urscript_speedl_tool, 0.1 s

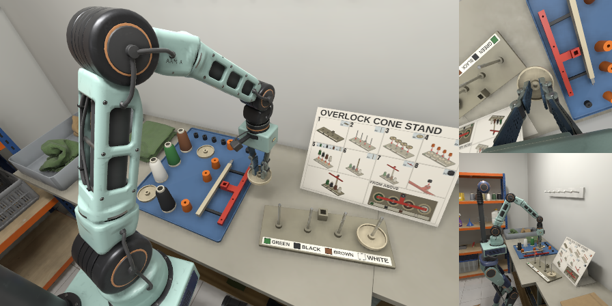R 32 599 541, 0 100 1, -82 0 57, 19. Base. Camera 757, -8 68 73, 99 11 0

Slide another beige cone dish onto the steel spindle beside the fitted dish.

speedl(in_tool([0.002, -0.239, -0.032, 0.00, -0.01, 0.07]), a=5)
rq_move(255)
set_base([0.000, 0.000, 0.00])
